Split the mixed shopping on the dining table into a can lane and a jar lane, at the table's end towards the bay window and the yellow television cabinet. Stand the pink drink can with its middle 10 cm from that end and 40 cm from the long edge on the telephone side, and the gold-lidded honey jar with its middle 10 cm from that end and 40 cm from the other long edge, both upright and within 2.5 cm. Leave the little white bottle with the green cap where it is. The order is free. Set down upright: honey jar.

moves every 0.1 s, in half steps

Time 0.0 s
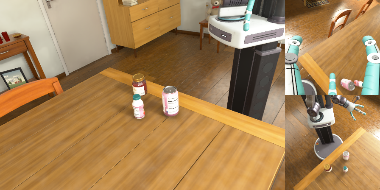C534 R571540388485558420404510525119t500431623i559534623m441534623e588473479

R498500502t500501500i499500500m501500500
R488508505500502502500t500505500i496498500m504498500
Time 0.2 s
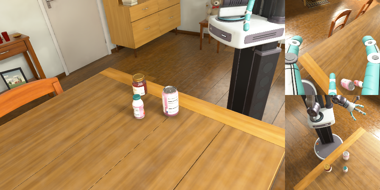C534 R571540388485558420404509525119t500432623i559534623m441534623e588473479

R474520508500502506500
R457536513503504510500t500504500i496498500m504498500
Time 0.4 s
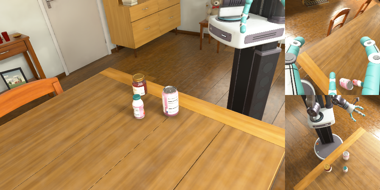C534 R568543389482557420404507526115t500436623i555532624m445532624e587473478

R439552518503508512500t500503500i497498500m503498500
R427562523505510516500t500503500i497498500m503498500
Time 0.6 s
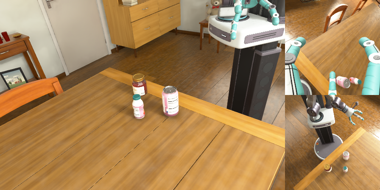C534 R561549391477557421404502529110t500438623i553531624m447531624e585474475

R422568529505510518500t500501500i500500499m500500499
R420572533507510518500t500508502i488493502m512493502
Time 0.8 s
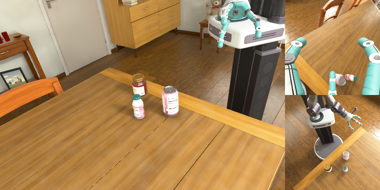C534 R553557394471557423405495532108t500439624i552530623m448530623e582476469

R420572537507510518500t500501500i499500500m501500500
R420572541507510518500t500510501i486492501m514492501
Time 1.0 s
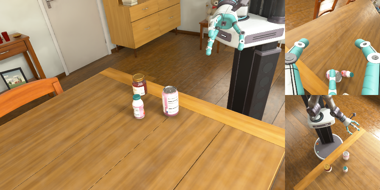C534 R545564397465557426407488535098t500443624i548528624m452528624e577479463

R423572545509510517500t500497499i504503499m496503499
R425572547511510515500
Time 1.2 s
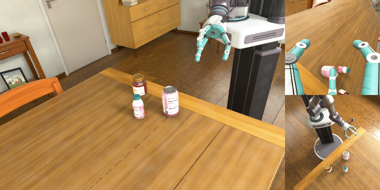C534 R538572402459558429409481538095t500444624i546527625m454527625e571483457

R427572549511510515500
R429572553513510513500t500498499
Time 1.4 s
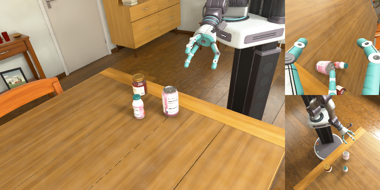C534 R531580406453558433412475540104t500440624i551529624m449529624e564489453

R431570556515510511500
R435566556517510509500
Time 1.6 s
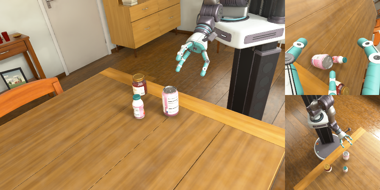C534 R524588412449560439414469541105t500440623i551530624m449530624e556495450

R441564556516508507500
R451554549514508505500
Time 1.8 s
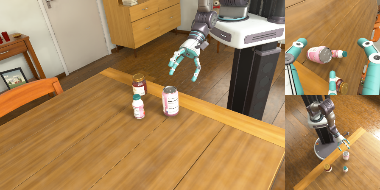C534 R519593416446562443416466542105t500440623i551530624m449530624e550500449

R462540540512506503500
R478524527508504501500
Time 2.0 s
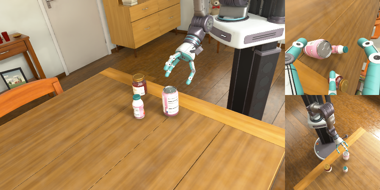C534 R515598420444564447417462542105t500440623i551530624m449530624e546504450

R491510515
hold
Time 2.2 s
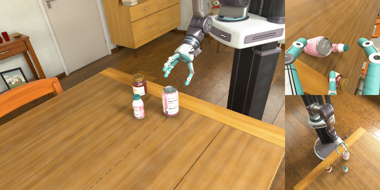C534 R514599421444564448418462542105t500440623i551530624m449530624e545505450

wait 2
R498498504
R498496506
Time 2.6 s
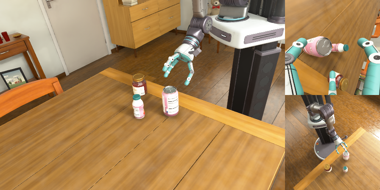C534 R514599421444564448418462542105t500440623i551530624m449530624e545505450

hold
hold
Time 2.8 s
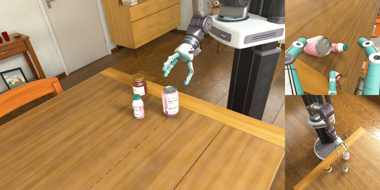C534 R514599422444564448418462542105t500440623i551530624m449530624e545505450

R498502502
R494518496504498498500
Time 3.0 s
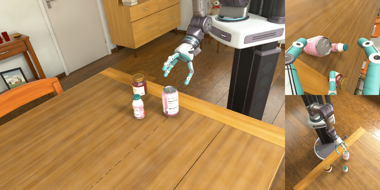C534 R514599421444564448418462542105t500440623i551530624m449530624e544505450

R489534491508498494500
R489544487507498490500
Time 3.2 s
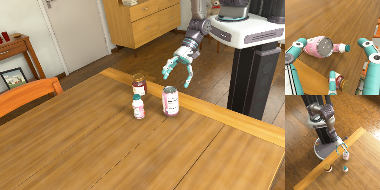C534 R513602420445567450417462540105t500440623i551530624m449530624e544507449

R487548483507498490500
R487550483509498489500
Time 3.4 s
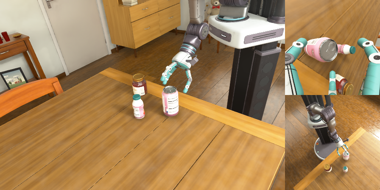C534 R512606419447569451416464539105t500440623i551530624m449530624e542510448

R489550487507498492500t500503500i498499499m502499499
R491540491504500496500t500509501i491495501m509495501
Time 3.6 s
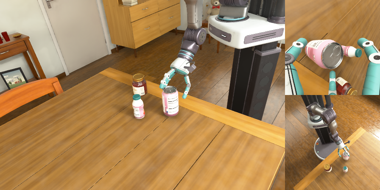C534 R510613416451574454414466537104t500441623i551529623m449529623e541514446

R496530496502500498500t500503500i498499500m502499500
R498516500t500510501i488493501m512493501
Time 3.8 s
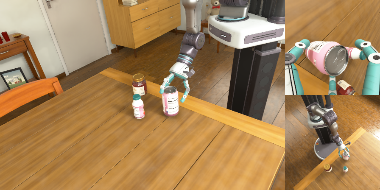C534 R510617415451574454413466537094t500446624i546527624m454527624e540517445

Rt500497499i502501499m497501499
hold
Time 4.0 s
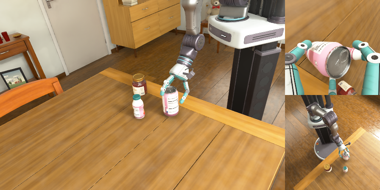C534 R510618415451574454413466537086t500449624i543525624m457525624e540518445

Rt500495499i506504499
Rt500505500i497498500m503498500
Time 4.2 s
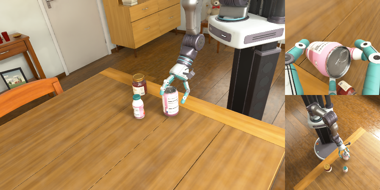C534 R510618415451574454413466537097t500444623i547527623m452528623e540518445

Rt500507500i496498500m504498500
Rt500507500m504498500
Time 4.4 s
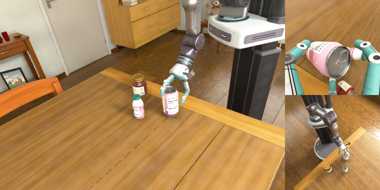C534 R510618415451574454413466537090t500449623i545526623m455526623e540518445

Ri496498500m504498500
Rt500501500i496498500m504498500
Rt500501500i496498500m504498500
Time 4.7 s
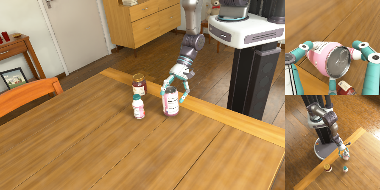C534 R510618415451574454413466537083t500452623i541524623m458524623e540518445

Rt500502500i496498500m504498500
Rt500503500i496498500m504498500
Rt500503500i496498500m504498500
Rt500503500i496498500m504498500
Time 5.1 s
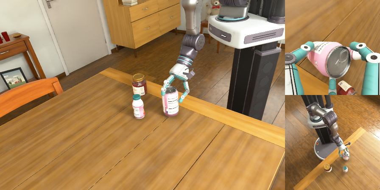C534 R510618415451574454413466537074t500455623i537521623m463522623e540518445

Rt500503500i496498500m504498500
Rt500504500i496498500m504498500
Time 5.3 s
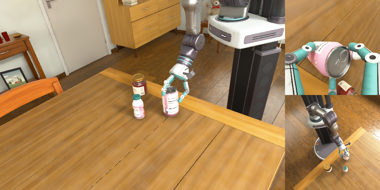C534 R510618415451574454413466537071t500456623i535520623m464521623e540518445

Rt500505500i496498500m500500499
Rt500505500i496497500m499500500
Rt500499500i496497500
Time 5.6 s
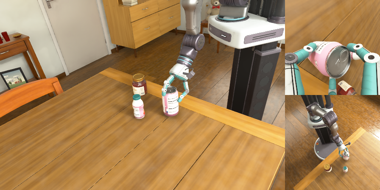C534 R510618415451574454413466537067t500459623i533519623m463521623e540518445

Rt500503500i496498499m505497500
Rt500511499i487492497m515491498
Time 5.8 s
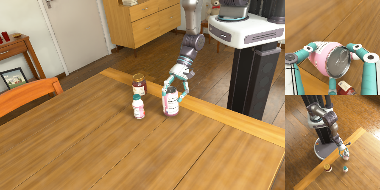C534 R510618415451574454413466537066t500459623i532518623m464521623e540518445

Rt500519496i478488493m523487494
Rt500521495i476486491m525486492
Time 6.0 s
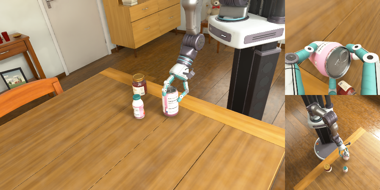C534 R510618415451574454413466537063t500461623i530518623m465520623e540518445

Rm524486493
Ri478487492
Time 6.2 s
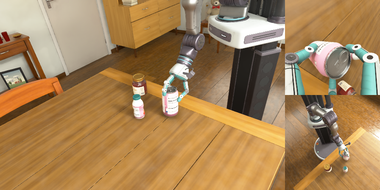C534 R510617415451574454413466537062t500461623i530517623m465520623e540518445

Rm524486493
R500498504
R500488504502500498500
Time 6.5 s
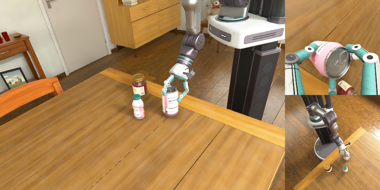C534 R510617415452575454413467537062t500461623i530517623m465520623e540518445

R500476502
R500462502502500498500
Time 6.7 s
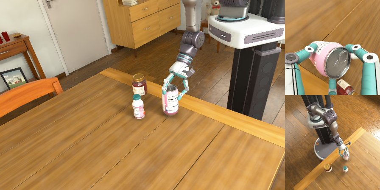C534 R510615415452576455413467537062t500461623i530517623m465520623e541515446

R500458504504500498500
R500470504502500498500
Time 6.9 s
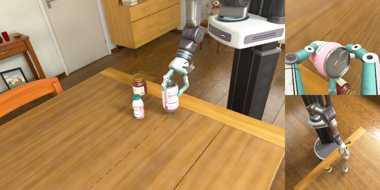C534 R510611415453577456413467536062t500461623i530517622m465520623e543511447

hold
hold
